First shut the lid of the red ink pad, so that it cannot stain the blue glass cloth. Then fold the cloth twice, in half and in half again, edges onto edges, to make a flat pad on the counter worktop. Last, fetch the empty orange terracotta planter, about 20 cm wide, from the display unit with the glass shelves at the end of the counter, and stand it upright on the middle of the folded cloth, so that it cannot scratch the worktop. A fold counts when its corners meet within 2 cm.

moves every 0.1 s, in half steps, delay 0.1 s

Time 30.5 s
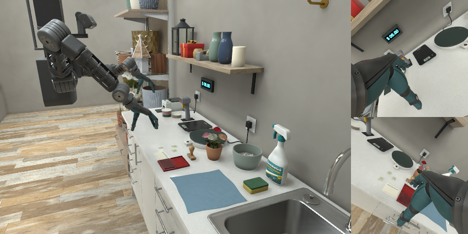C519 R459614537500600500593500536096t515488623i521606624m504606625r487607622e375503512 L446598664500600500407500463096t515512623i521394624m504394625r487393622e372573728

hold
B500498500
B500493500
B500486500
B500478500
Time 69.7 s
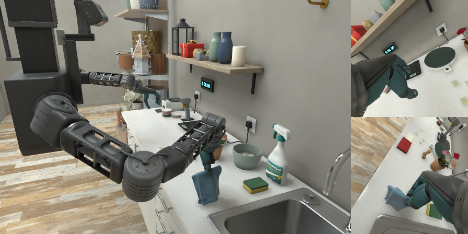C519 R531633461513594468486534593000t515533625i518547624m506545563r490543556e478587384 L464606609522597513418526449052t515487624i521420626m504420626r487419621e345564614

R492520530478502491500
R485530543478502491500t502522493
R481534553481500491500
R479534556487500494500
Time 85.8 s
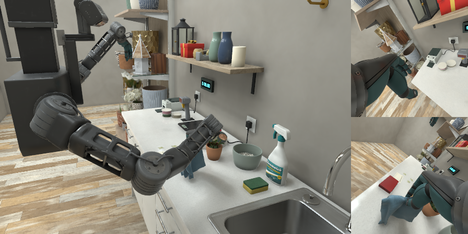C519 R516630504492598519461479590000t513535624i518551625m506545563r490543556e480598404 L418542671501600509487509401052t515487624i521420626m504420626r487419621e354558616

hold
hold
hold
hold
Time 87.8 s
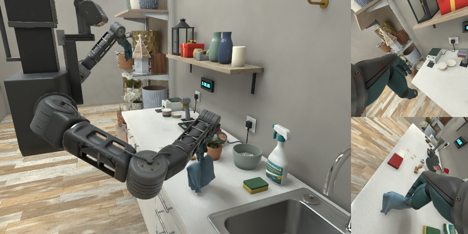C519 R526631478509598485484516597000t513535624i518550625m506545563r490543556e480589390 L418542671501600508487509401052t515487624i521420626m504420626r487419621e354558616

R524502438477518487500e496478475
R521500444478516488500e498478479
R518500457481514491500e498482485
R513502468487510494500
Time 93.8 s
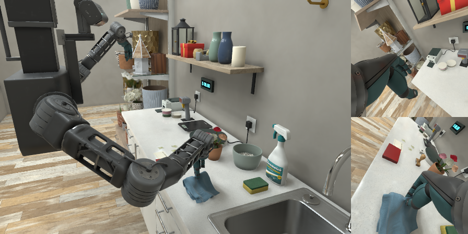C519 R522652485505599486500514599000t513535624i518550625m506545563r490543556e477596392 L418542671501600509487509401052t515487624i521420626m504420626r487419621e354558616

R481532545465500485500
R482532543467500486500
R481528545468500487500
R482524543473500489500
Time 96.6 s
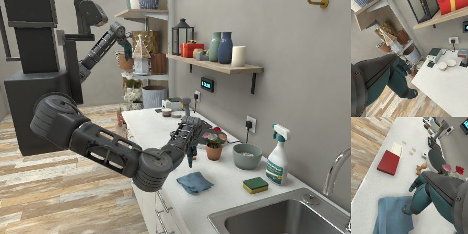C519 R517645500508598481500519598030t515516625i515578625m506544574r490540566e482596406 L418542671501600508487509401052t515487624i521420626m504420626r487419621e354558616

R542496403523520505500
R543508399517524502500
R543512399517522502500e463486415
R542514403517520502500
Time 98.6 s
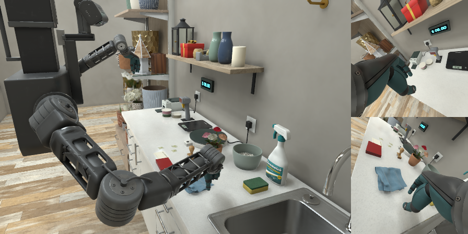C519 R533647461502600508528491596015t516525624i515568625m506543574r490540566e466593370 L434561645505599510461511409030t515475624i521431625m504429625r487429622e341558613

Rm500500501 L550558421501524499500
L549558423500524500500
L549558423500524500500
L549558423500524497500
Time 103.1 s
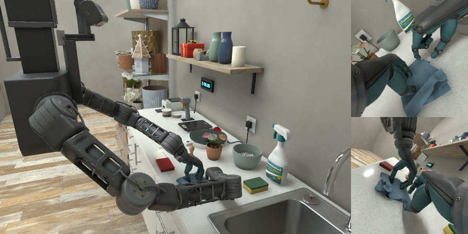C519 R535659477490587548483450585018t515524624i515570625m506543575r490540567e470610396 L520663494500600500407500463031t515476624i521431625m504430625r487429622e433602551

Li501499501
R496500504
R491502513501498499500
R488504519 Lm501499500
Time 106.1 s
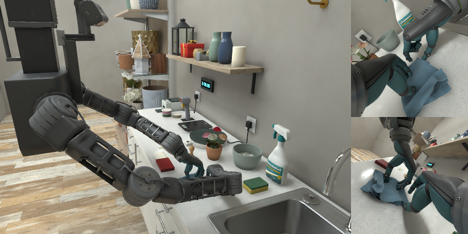C519 R538661486490587549482450585018t516524624i515570625m506543575r490540567e473610405 L520663494500600499407500463032t515477624i521430626m504430625r487429622e433602551

R505498491
R506492484503502500500t497496501 Lt500500501m501499500
R502486477 Li500501500m501500500r500504500
R488484478500500500500t501502500 Lt500496500i500503500m500502500r500506500
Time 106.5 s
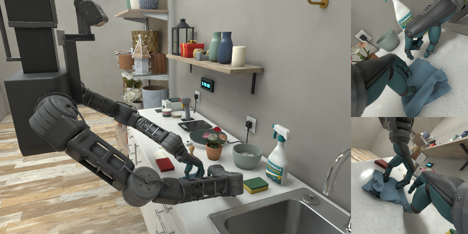C519 R539659483491586550483449585022t513520625i515570625m506543575r490540567e473610404 L520663494500600500407500463032t515477624i521430625m504430625r487429622e433602551

R475488483t502504500 Lt501491498i500506499m500504499r500506500
R471494493 Li500506499r500504500
R479500502 Lt500496499i500503499r500503500
R489500506 Lt500501500i500501500
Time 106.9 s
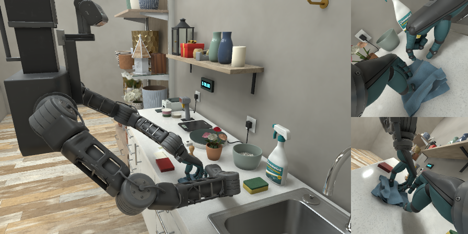C519 R534657481490587549483450585018t514523625i515570625m506543575r490540567e470611397 L520663494500600499407499463020t516469623i521435624m505434624r487436622e433602551

Lt499503501i500499501m500500501r500502500
hold
Lt500503501
Lm499500500r500501500
hold
R500504497 Lr500501500
R500508492
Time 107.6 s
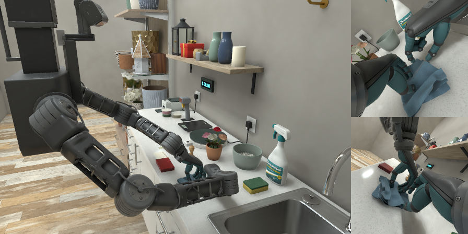C519 R533657481490586549483450585018t514524625i515570625m506543575r490540567e469611396 L520663494500600499407500463022t515472624i521435625m504435625r487439622e433602550

R500510492
R498508496
R499506504
R498502511
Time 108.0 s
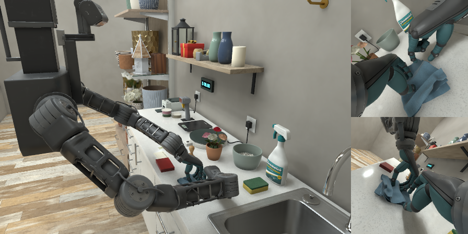C519 R533659480490586549483450585018t514524625i515570625m506543575r490540567e469612396 L520663494500600499407500463023t515473624i521435625m504435625r487439622e433602551

R498500514
R498500511
R499500507
R499500504
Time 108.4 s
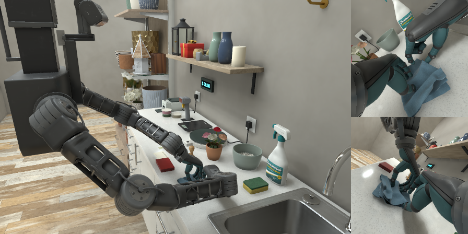C519 R533659483490586549483450585018t514524625i515570625m506543575r490540567e469612397 L520663494500600499407500463023t515473624i521435625m504435625r487439622e433602550

R499502501
R497508500
R499510499
R500510500
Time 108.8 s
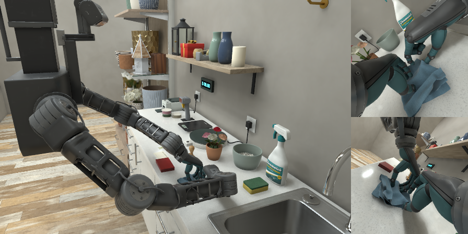C519 R533660483490586549483450585018t514524625i515570625m506543575r490540567e469612398 L520663494500600499407500463023t515473624i521435625m504435625r487439622e433602550

R500508500t501499500
hold
Rt501496500
hold
Rt500495500
Rt500494501
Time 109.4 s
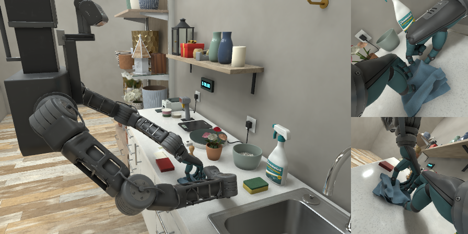C519 R533661483490586549483450585016t515526623i515570625m506543575r490540567e469612398 L520663494500600499407500463023t515473624i521435625m504435625r487439622e433602551

hold
R499504501
R503506503t500494501
R506504505t500494501
R509504508t499493501
R512504508
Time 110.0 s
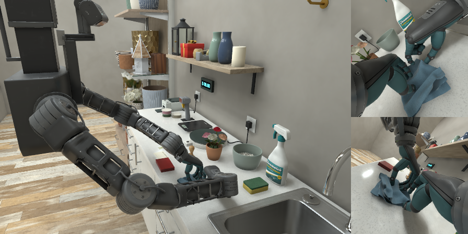C519 R534661484490586549483450585017t516525624i515570625m506543575r490540567e470612400 L520663494500600500407500463023t515473624i521435625m504435625r487439622e433602551

R515506511
R515504511
R513504509t498494501
R510504507t497494501
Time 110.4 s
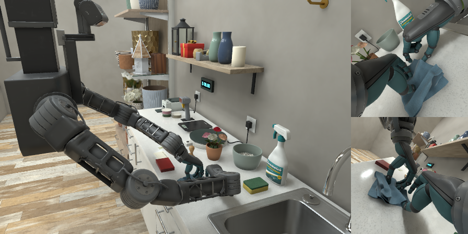C519 R537660486490586549483450585018t517524624i515570625m506543575r490540567e472611404 L520663494500600500407500463023t515473624i521435625m504435625r487439622e433602550

R507504504
Rt497495501
Rt497495501
R500506500t496495501
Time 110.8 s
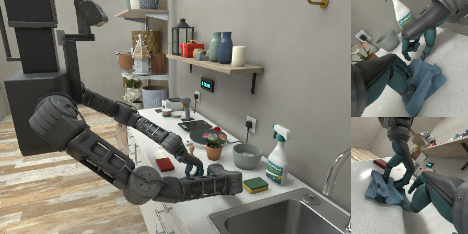C519 R539660487490586549483450585018t516523625i515570625m506543575r490540567e473610407 L520663494500600499407500463023t516473624i521435625m504435625r487439622e433602550

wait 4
Rt497495500
L497498500
L497486500
L499474499501500499500
R499504501t498494500 L501464493504502493500t499503500i500496500m500496500r500495500
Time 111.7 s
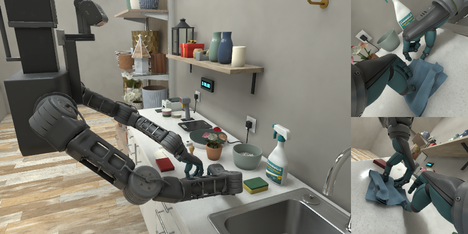C519 R539660487490586549483450585018t514524624i515570625m506543575r490540567e473610407 L519661494500600500407500463024t516473624i521434625m504435625r487439622e433602551

L502464480506502487500r500491500
Rt499495500 L504474463509500478500r500491500
L507486447509500475500
Rt500496500 L513496441510500477500e510496450
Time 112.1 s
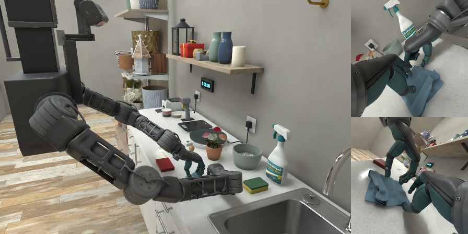C519 R539660487490586549483450585019t513523624i515570625m506543575r490540567e473610407 L521655489512599505408513464030t515476624i521430625m504431625r487431622e434601550

Rt500496501 L514504448507500480500e510496447
Rt501496501 L511510464506500484500
L505514483504500490500
hold
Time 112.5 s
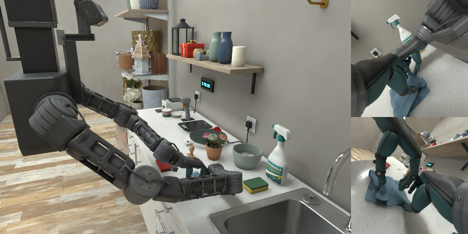C519 R539660487490586549483450585019t514523624i515570625m506543575r490540567e473610407 L524656479525596510410527465030t515476624i521430625m504431625r487430622e436600540

Rt501496501
hold
Rt501496501
hold
Rt502497501
L499502501
hold
L497502500
L497502500
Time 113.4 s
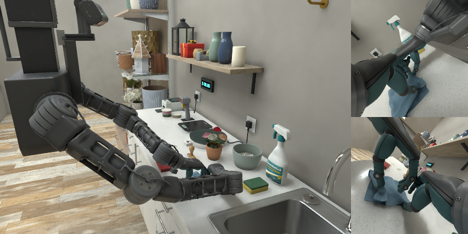C519 R539660487491586549483450585018t515524625i515570625m506543575r490540567e473610407 L524656479526596510410528465030t515476624i521430625m504431625r487430622e435601539

Rt501496500
Lt500497500i500503500m500502500r500504500
L500500500t500496500i500505500m500504500r500505500
L503500500500498500500r500505500
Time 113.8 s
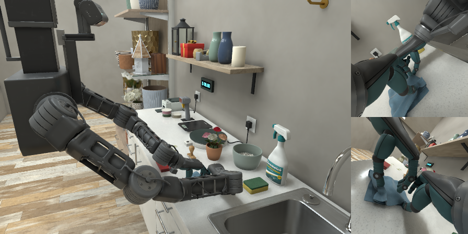C519 R539660487491586549483450585018t515523624i515570625m506543575r490540567e473610407 L524657479526596510410528465028t515475624i521432625m504432625r487432622e435601539

Lt500496500i500505500m500504500r500505500
L500504500i500505500m500504500r500505500
L499506499t500497501i500505500m500504501r500505500
L499508499t500497501i500505500m500504501r500505500
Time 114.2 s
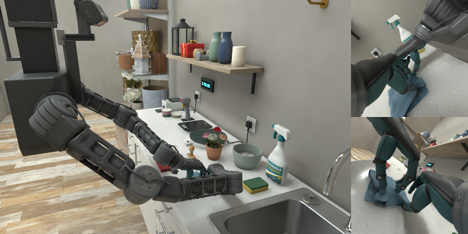C519 R539660487491586549483450585018t515523624i515570625m506543575r490540567e473610407 L524657480526596510411528464018t515470624i521438625m504437625r487438622e435601538

L499510499t500496500i500505500m500504500r500505500
L499512501t500494500m500506500
Rt502497500 L500514500t500497499i500501499m500501499r500505500
L500518500t501489497i500506498m501503499r500505500
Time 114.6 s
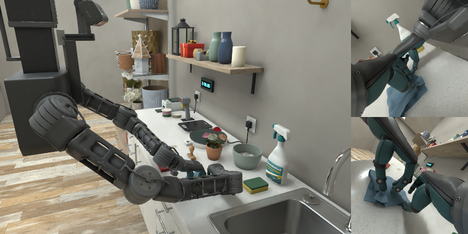C519 R539660487491586549483450585018t515523624i515570625m506543575r490540567e473610407 L524659479526596510411528464007t515465625i521443625m504442625r487443622e435602538

Rt501497501 L499518499t500497499i500501500r500503500
L497516500t501491497i500505499m500504499r500503500
L499512501t501485494i499508497m500505498
L499510501t501489496i499507497m500503499
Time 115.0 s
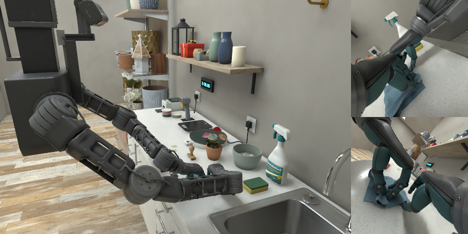C519 R539660487490586549483450585018t516524624i515570625m506543575r490540567e473610407 L524663479526596510411528464000t516458622i521447624m504445624r487448622e434603537

L500506500i499505498
Lt501495498i500505498
Lt501497499i500505498
Rt500497500 Lt501498500i500504499
Lt501499500m500500501
Rt499497500 Lr500501500
Lt501500501i500504499
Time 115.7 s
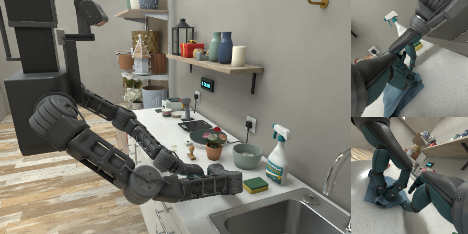C519 R539660487490586549483450585018t515524624i515570625m506543575r490540567e473610407 L524663479526596510411528464000t515455622i521446625m504447625r487450622e434604536

Lt501502501i500503499
Lt501504501i500502499r500501500
Rt499497501 L497504500t501504501
L496504499i500501500m500499501r500501500
L491504498t500504502
L487504496
L484506494501500501500t500505502
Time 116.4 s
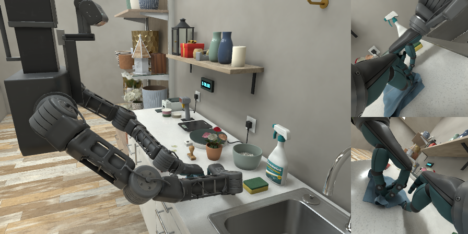C519 R539660487490586549483450585018t515524625i515570625m506543575r490540567e473610407 L524663479526596510411528464000t515456622i521446625m504446625r487451622e434604536

L483506492
L483506492r500501500
L483504492
Rt498496500 L485504492
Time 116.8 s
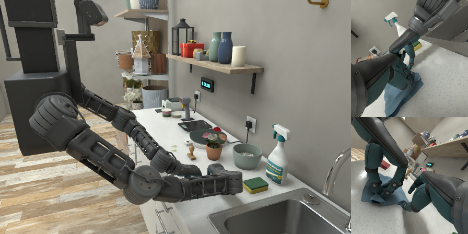C519 R539660487490586549483450585018t516524625i515570625m506543575r490540567e473610407 L521663478526596511411528465000t515456622i521445626m504446626r487451622e433604537

L488506495
L493506496
L494506497
hold
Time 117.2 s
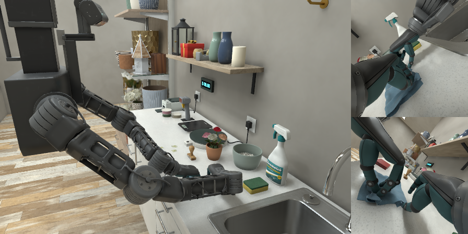C519 R539660487490586549483450585018t515523624i515570625m506543575r490540567e473610407 L519663477526596511411528465000t515456622i521445626m504446626r487452622e433605537

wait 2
R501504501
R504504501
R507504504
R510504504
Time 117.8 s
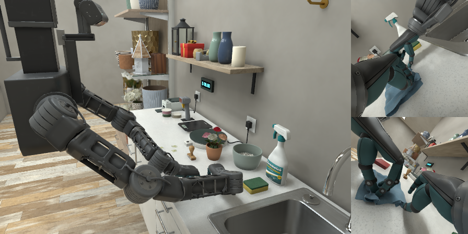C519 R539660487490586549483450585018t515523624i515570625m506543575r490540567e474610408 L519663477526596511411528465000t515456622i521445626m504446626r487452622e433605537

R510504504
R510504504
R507504504
R506504503
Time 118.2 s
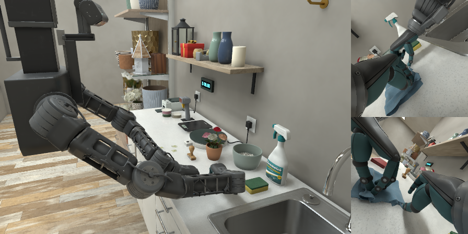C519 R542660488490586549483450585018t515523624i515570625m506543575r490540567e475608412 L519663477526596511411528465000t515456622i521446626m504446626r487452622e433605537

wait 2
Rt498497500
hold
R500502500t497496500i499501500
R500490497t497496501 L496494502i500501500r500498500
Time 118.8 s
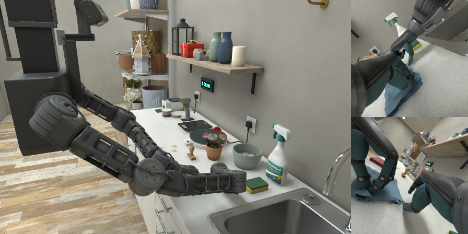C519 R543661488490586549483450585018t515523624i515570625m506543575r490540567e476607413 L519663477526596511411528465000t515456622i521446626m504446626r487452622e433605537

R503472494t498495501 L493476502t501506502i500499500m500499500r500495500
R501460487497504500500t501500500i500501500 L489454512t500506502i500498500m500498500r500493500
R495456485493510499500t502502500 L486438525499502501500t500503501i500497500r500493500
R484464482487518499500 L476440548499506504500m500498500e500482578
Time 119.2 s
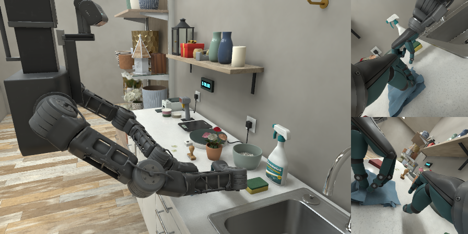C519 R543656487491587549484451585023t513519625i515571625m506543575r490540567e476607409 L518658477525596510411528465002t515462624i521445626m504445626r487447622e433604540

R477476484483526501500t501502500 L465450568497508506500e489482598
R472482486480530501500 L459458584496510507500e477484609
R470484486479532500500 L458464588498510509500e467484608
R465488488480532501500 L459470590499514507500e457484607
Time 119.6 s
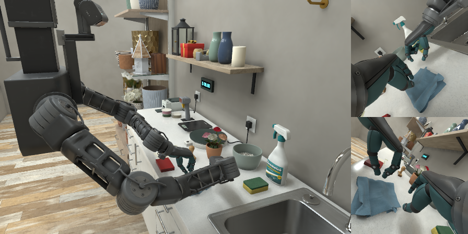C519 R539650483498592538499462592021t515522625i515572625m506543575r490540567e471607392 L511647491522597507408524469005t515463625i521443626m504443626r487443622e431601559

R463494491482532502500 L458476591499518504500e447482606
R463496496485532502500 L455482594499520504500e437476605
R466498502488534505500 L455486594499522504500e430472598
R469502502490536508500 L458486588500522503500e425470589
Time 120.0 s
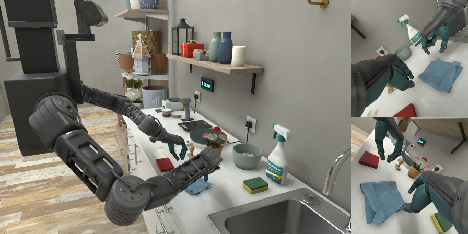C519 R532648480505597524522475594020t515522625i515572625m506543575r490540567e467602379 L502641510519598504404520481005t515463625i521443626m504443626r487443622e421597582

R469504502489536509500 L459488584500520503500e423470579
R466506502489536509500 L465490571500516503500e434472561
R466506505489536506500 L474492555500512503500e448478542
R466506505489536506500 L486494530e470484524
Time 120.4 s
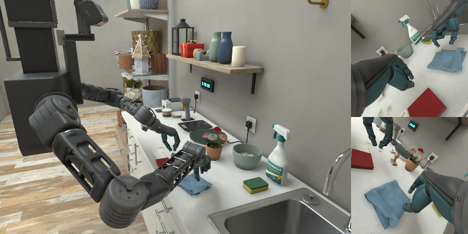C519 R525649481505599515547485587020t515522625i515572625m506543575r490540567e466600375 L493639528518598501402518495005t515463625i521443626m504443626r487443622e405590599

R468506506489536506500
R468506506490536508500e499516516
R468506506490534508500
R475506504492528506500
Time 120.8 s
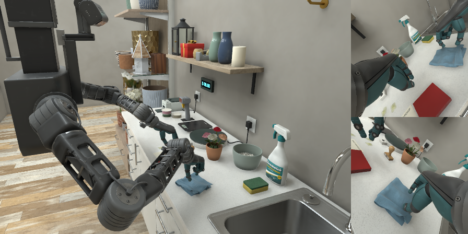C519 R517651482502600506568494573020t515522625i515572625m506543575r490540567e465603377 L491638532517599500402517497005t515463625i521443626m504443626r487443622e401588602

R480504504493520505500
R487502502496512502500
L500500500
hold
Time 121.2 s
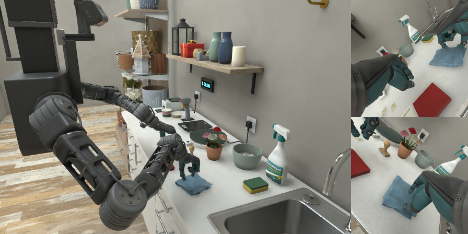C519 R513651482500600501579500561020t515522625i515572625m506543575r490540567e465606380 L491638532517599500401517497005t515463625i521443626m504443626r487443622e401588602

hold
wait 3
L501500501
hold
hold
